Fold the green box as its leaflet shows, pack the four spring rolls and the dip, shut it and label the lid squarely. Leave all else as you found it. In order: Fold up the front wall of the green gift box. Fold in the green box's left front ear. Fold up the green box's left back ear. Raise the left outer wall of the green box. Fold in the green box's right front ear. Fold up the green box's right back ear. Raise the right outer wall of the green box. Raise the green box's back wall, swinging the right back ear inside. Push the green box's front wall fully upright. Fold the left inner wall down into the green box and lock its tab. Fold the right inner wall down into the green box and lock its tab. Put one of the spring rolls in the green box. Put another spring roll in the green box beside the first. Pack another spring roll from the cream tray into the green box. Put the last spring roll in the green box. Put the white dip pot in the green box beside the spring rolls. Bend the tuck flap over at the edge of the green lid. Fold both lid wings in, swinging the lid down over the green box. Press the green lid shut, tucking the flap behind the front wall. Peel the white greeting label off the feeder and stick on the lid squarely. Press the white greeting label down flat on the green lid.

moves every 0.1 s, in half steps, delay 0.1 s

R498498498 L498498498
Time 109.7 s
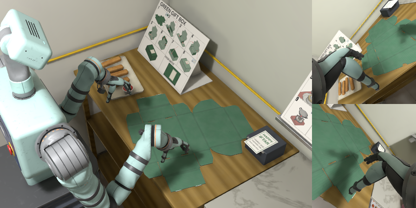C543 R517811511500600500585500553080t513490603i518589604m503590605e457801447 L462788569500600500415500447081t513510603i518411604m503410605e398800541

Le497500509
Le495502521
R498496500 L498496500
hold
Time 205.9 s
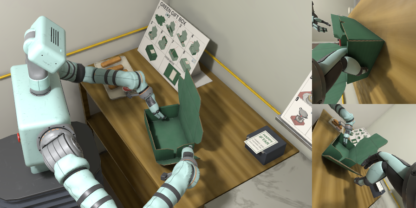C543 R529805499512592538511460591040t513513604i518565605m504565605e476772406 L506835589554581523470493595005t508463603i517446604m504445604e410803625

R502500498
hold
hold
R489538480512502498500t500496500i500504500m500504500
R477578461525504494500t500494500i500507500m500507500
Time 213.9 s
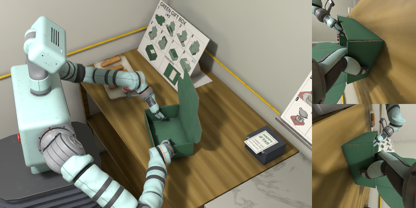C543 R518830530554580525472489595013t513540603i517567605m504565605e488785427 L507835589554581523469493595005t508463603i517446604m504445604e410803625

hold
hold
hold
Rt505528481m500491497
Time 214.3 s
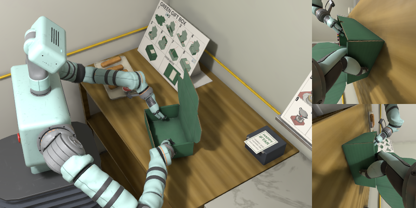C543 R518830530554580525472489595011t513541602i517565605m504564605e488785427 L507835589554581523470493595005t508463603i517446604m504445604e410803625

hold
hold
hold
hold
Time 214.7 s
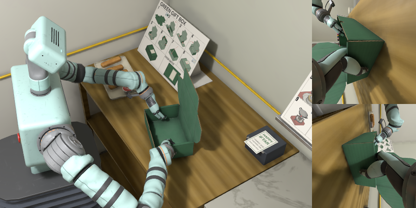C543 R519830530554580525472489595009t513541602i517563605m503563604e488785427 L507835589554581523470493595005t508463603i517446604m504445604e410803625

Rt506527482
hold
hold
hold
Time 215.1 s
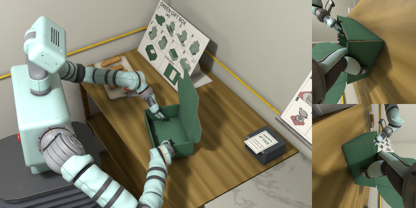C543 R519830530554580525472489595009t513541602i517563605m503563604e488785427 L507835589554581523470493595005t508463603i517446604m504445604e410803625

hold
hold
hold
Rt505526483
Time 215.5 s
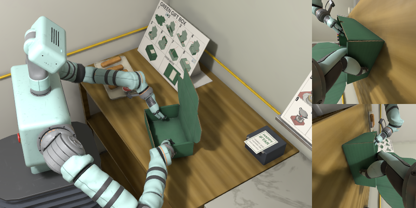C543 R519830530554580525472489595008t513541602i517562605m503562604e488785427 L507835589554581523470493595005t508463603i517446604m504445604e410803625

hold
hold
R497498507506496501500
R497498505512492502500
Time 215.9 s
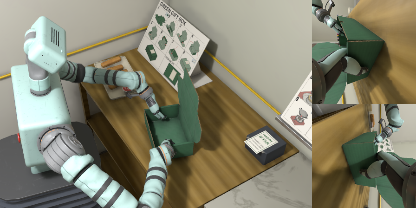C543 R519830530554580527471488595008t513541602i517561605m503562604e488784427 L507835589554581523470493595005t508463603i517446604m504445604e410803625

R497498505515488504500
R497498507515488504500
R495498507517488503500t505528482i500489497m500498500
R495498505519488503500
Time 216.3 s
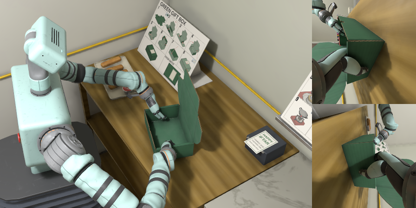C543 R519831530550578537466479592006t514539603i517557604m503558603e489780425 L507835589554581523469493595005t508463603i517446604m504445604e410803625

R497496505514490502500t504528483
hold
hold
R491498506t504530480
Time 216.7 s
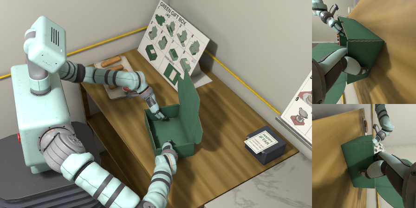C543 R519831530549577540465476590007t514539603i517558603m503558603e490779425 L507835589554581524469493595005t508463603i517446604m504445604e410803625

hold
R487500510498498500500e492518503
R486500510488506498500t504529481e479548508
R488500512483510497500e481548517
R492502513481512495500e488542524
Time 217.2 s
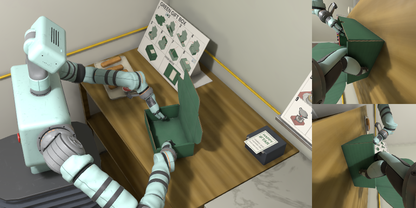C543 R519831530552580531469484594006t513540603i517558604m503559603e487786426 L507835589554581524469492595005t508463603i517447604m504445604e410803625

R494502513485510496500
R494500511t506530479i500488497m500497499
hold
hold
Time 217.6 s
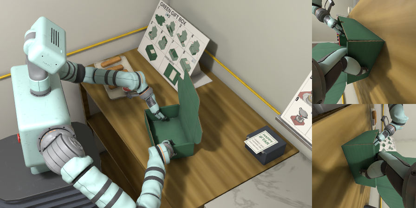C543 R519831530556581521475492597005t512540603i517558604m503559603e486789428 L507835589554581524469493595005t508463603i517447604m504445604e410803625

R496510511t505528482i500490498m500498500
R494518511t505525485i500493499m501500500
R494524511500498502500t505522487i500495499m500501500
R496528513t506520489i500496499m500501500
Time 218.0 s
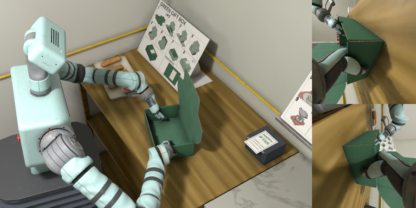C543 R518832529556580521475492596006t509540602i517558604m504560604e485790428 L507835589554581524469492595005t508463603i517447604m504445604e410803625

R498534514500498500500t507518490i500496499m500501500
R500538514500496500500t508518491i501497499
R500538512t509518492i501499500
R505502503500500500500m500501500 L505502503500500500500
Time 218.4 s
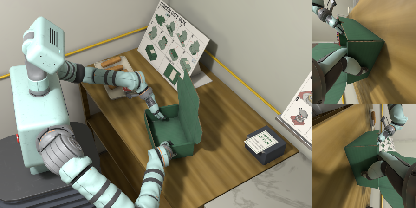C543 R517833530554581524475489596008t505538602i517557604m504560603e485790429 L506835589554581524469493595005t508464603i517447604m504446604e410803625

R507500503
Rt508518492i500494498m500498500
Rt507520492m500496500
Ri499493499
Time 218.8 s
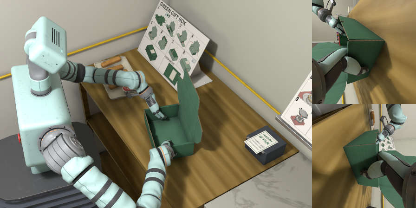C543 R518833530553581523475489596007t508541602i518559604m504561604e485790428 L506835590554581524469492595005t509463603i517446604m504445604e410803626

Rt508525488i499490498m500496499 Lt506477488i500508497m500504498
R499502508497496496500t509533480i499484496m500493498 L502506500t508468480i500515494m500508497
R497500509497494494500t509534478i499483494m500492497 L502508500t508467479i500516494
R499500506504494497500t509534477 L502510500t508466478i500517493m500509496
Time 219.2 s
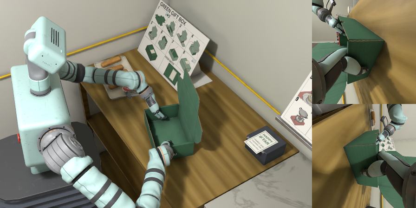C543 R518833530555581522474491596004t509542603i517558604m504559604e486789428 L506835590554581524469492595004t509463603i517447603m504446603e410803626

R499500504508492501500i500485495m500494498 L502510500m500509497
R498498502510490500500 Lt509465478m500508497
R498498502510490500500
hold
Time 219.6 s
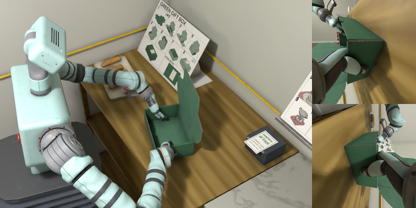C543 R518832530554580528471487595003t509541603i518557604m504558604e486788427 L506835590554581524469493595003t509463603i518447603m504446603e410803625

hold
R498498502504494499500
R497500505498498498500
R495502507491504497500
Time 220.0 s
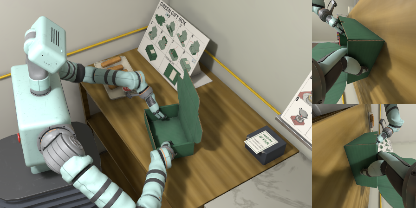C543 R519832530555580525472489595003t510541603i518557604m504558604e486789427 L507835590554581524469493595003t509463603i518447603m504446603e410803625

R495502509488508498500
R496502511487508496500
R495502509491504497500
hold
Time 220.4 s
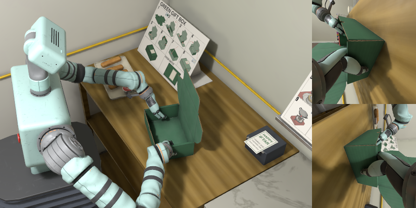C543 R518832530558580515478497598003t509542603i518557604m503559604e485791430 L507835590554581524469493595003t509463603i518447603m504446603e410803625

hold
hold
R497512509500498500500t508533477i499486495
R497520509502496500500t508532479i499487496m500495498
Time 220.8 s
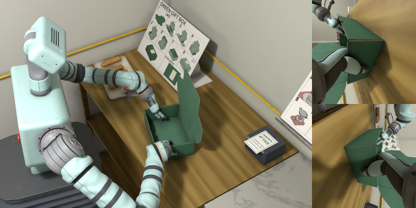C543 R518833530558580515478497598003t509542603i518557604m503558604e485792430 L507835590554581524469493595003t509463603i518447603m504446603e410803625

R497526509504494501500t509530481
R498530511504494501500
R499530508t510530482i500489497
hold
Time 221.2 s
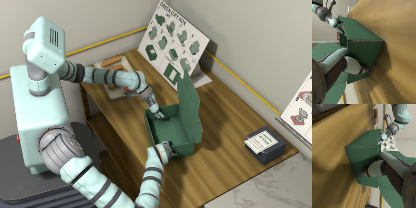C543 R518833530556580519477493597003t506540603i517556604m503557603e485791430 L506835590554581524468493595003t509463603i518447603m504446603e410803625

R501530508m501497499
hold
hold
Rt511530483
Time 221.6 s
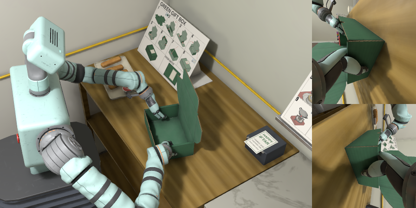C543 R518834530556581519477493597003t505540603i517556604m504557603e485791430 L506835590554581524468493595003t509463603i518447603m504446603e410803625

hold
Rt509524489i500493498m500498500 Lt507472485i499512496m500506498
R501526508t503509497i500498499m500499500 Lt502490496i499504499m500502499
R501522508t501500500i500501500m500501500 Lt500501500i500499500m500499500
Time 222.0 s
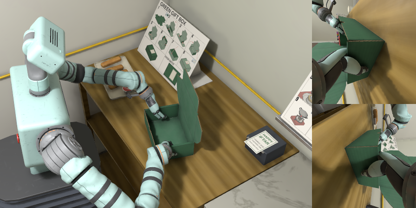C543 R518834530555581519477493597004t505539603i517556604m504557603e485791430 L506835590554581524468493595004t509463603i518447604m503446604e410803625

R501520508t501500500i500502500m500502500 L502508502t500501500
R503516506t501500499i500503500m500503500 L502506502t501501500i501498500m500498500
R503512504499498494500t501500499i500503500m500503500 L502504502t501501499i500497500m500497500
R502508502t503495499i500506501m500506501 L502502502t502506500i500493501m500494501
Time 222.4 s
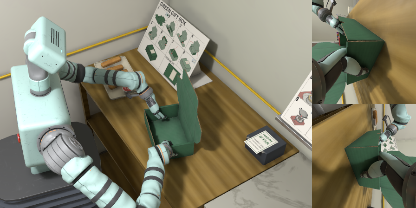C543 R518834531554582520475492597011t504535604i517558604m504559603e486791430 L507835589553581524469493595009t508466604i518446604m503445603e410803625

R500506502t506481499i500513501m500513501 Lt503520499i500487501m500488501
R500504502t508474499i501513502m500513502 L501500504t504527499i500482501m500484501
R500502502t506481500i501508500m500508501 L498498502500500500500t503519500i500487501m500488501
R500494502499502496500t503492501i501502500m500502501 L498492502t502509501i500494501m500495501
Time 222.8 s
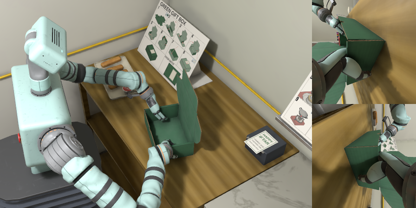C543 R518834531555581521475492596041t511517603i517570606m504572605e486791430 L507835590553581524469493595042t511486604i518430605m503431605e410803626

R500464502502508502500i500498500m500498500 L498456500497498505500i499500500m500501500
R499432504510516509500i500497500m500497500 L495416497493494509500i500503500m500503500
R497416505512520512500i500496500m500496500 L489400498492492511500t500499500i500504500m500503500
R496414501512520514500i500496500m500495500 L483404505492492511500
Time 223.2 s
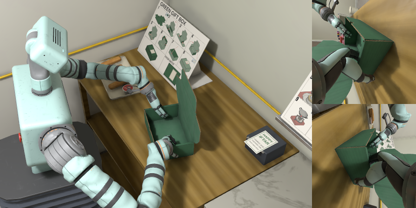C543 R518824532553583520483487598044t512513604i518569605m504570605e487789429 L506823589549584523467494594049t513490605i518429605m503430605e414796631

R499424492515520516500 L465440532492494511500e487460533
R503436481515520516500 L445480560492494513500e449474533
R506448473515522516500 L435502575492494511500
R507454466515522516500 L434512578492494511500
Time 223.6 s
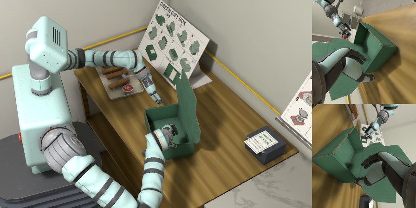C543 R518809529546586521500476597040t512513605i518566605m504566605e487785425 L497813598540590520462497593046t513490605i518431605m503431605e405788639

R508458462514520514500 L436514577494494511500
R510460460514520514500e485490470 L435512575494494511500
R508460460513520516500e485488472 L435512575494494511500
R508458462513520516500 L435514575494494511500
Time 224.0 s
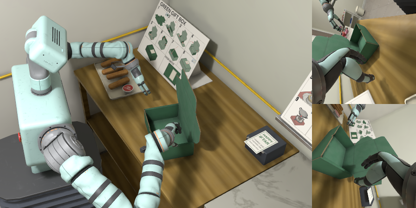C543 R520800521539589524519466592040t512513605i518566605m504566605e483782418 L483817615532593516458499591046t513490605i518431605m503431605e389782643

R510458462515522516500 L435514575494494511500e444478505
R508460462515522516500 L435512575494492511500e450482502
R508460460515520516500 L435512575494492511500
R510458460514520514500 L435512575494494513500
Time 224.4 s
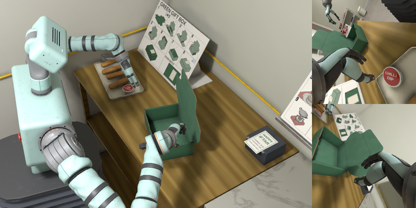C543 R522791513532590528538460584040t512513605i518566605m504566605e480777411 L469820632524596512454500589046t513490605i518431605m503431605e376777644

R508460460514520514500 L435514575494494513500
R506462465512520514500 L441512571494494511500
R504476477508512509500 L462506543
R501492492503504504500 L486502512
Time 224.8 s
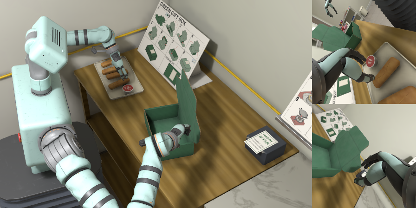C543 R524783506527590533553457573040t512513605i518566605m504566605e477772406 L456822647516598508450501587046t513490605i518431605m503432605e371773644

hold
L500498498
R500498498
hold
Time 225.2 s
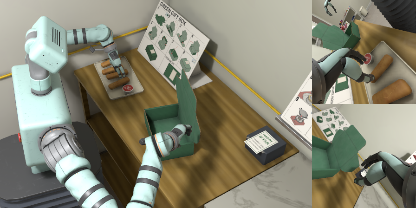C543 R524783505526591534554458572040t512513605i518566605m504566605e477772406 L455823648515598508450501587046t513490605i518431605m503432605e371773644

hold
L498498498
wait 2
L495532495500492500500
L493564493502484502500
L493554495
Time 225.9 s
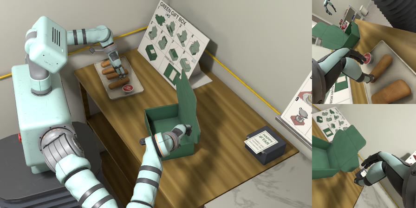C543 R524783505526591534554458572040t512513605i518565605m504566605e477772406 L455828647515599509447500585046t513490605i518431605m503432605e370777642

L495528497500496500500
L499518496
L500516498
L498510500
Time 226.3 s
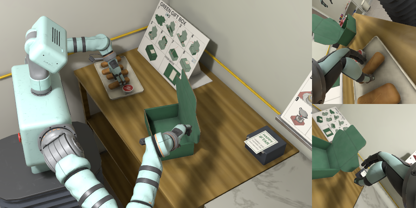C543 R524783505526591533554458572040t512513605i518565605m504566605e477772406 L454835647514599509444500583046t513490605i518431605m503432605e370781641

L498502498
Lm500499500
hold
Lt500498500i500503500m500502500
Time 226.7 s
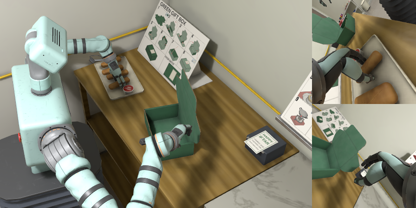C543 R524783506526591533554458572040t512513605i518566605m504566605e477772406 L454837647514599510444500583046t513490605i518431605m503432605e370781641

Lt500495500i500505500m500505500
hold
Lt500495500i500505500m500505500
Lt500496500i500505500m500505500
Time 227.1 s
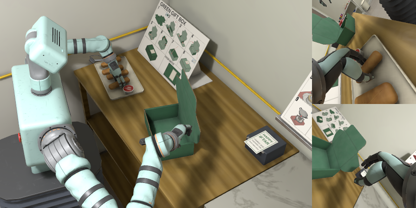C543 R524783505526591533554458572040t512513605i518565605m504566605e477772406 L454837647514599510444500583037t513486605i518436605m503436605e370781641

Lt500496500i500506500m500505500
Lt500496500i500506500m500505500
Lt500496500i500506500m500505500
Lt500501500i500501500m500505500
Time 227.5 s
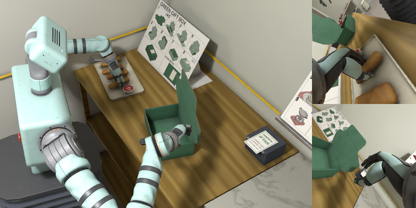C543 R524783505526591533554458572040t512513605i518566605m504566605e477772406 L454837647514599510444500583028t513482605i518442606m503442605e370781641

Lt500496499i500502499m500501499
Lt500492498i499504498
hold
Lt500492499i500505500m500502500
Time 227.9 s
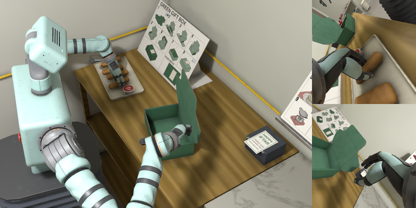C543 R524783505526591533554458572040t512513605i518565605m504566605e477772406 L454837647514599510444500583026t513481604i518443605m503442605e370781641

Li500505499
Lt501494499
hold
hold
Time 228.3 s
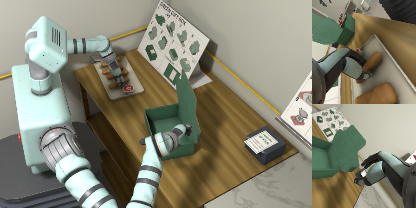C543 R524783505526591533554458572040t512513605i518566605m504566605e477772406 L454837647514599510444500583024t513480604i518444605m503443605e370781641

hold
L501452496
L506412489500502500500m500502499
L525418466498506498500
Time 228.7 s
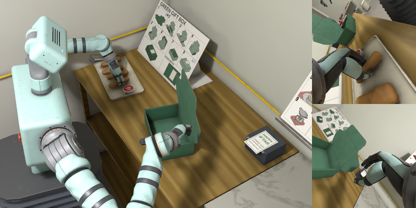C543 R524783506526591533554458572040t512513605i518565605m504566605e477772406 L454830647514599510444500583023t513479604i518444605m503444605e369775643

L545442440496510499500
L556462424494512499500
L562476419494514499500
L561482417494514499500
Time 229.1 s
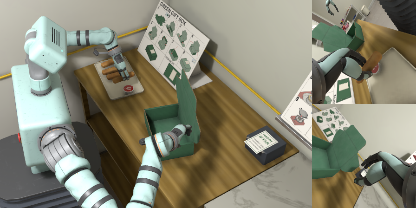C543 R524783505526591533554458572040t512513605i518566605m504566605e477772406 L465819633515599506450503587022t513479604i518444605m503444605e379774645

L561482415493514497500
L561480415493514497500
L563480415493514497500
L563482415493514497500
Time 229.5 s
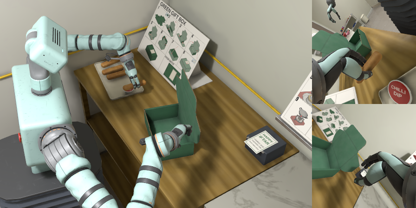C543 R524783505526591533554458572040t512513605i518566605m504566605e477772406 L478816615516599500460507591022t513479604i518444605m503444605e395779645

L561484415496514499500e585528476
L557486414496512499500
L552490410496508499500
L547494405495506497500
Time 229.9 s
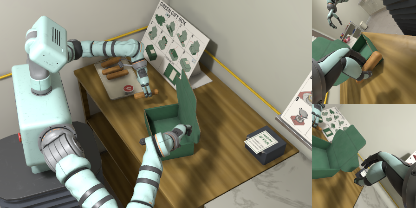C543 R524783505526591533554458572040t512513605i518565605m504566605e477771406 L492813596516599495468510594022t513479604i518444605m503444605e413784639

L545494405495506497500
L545496405496506499500
L545496405498506498500
L545496405498506498500
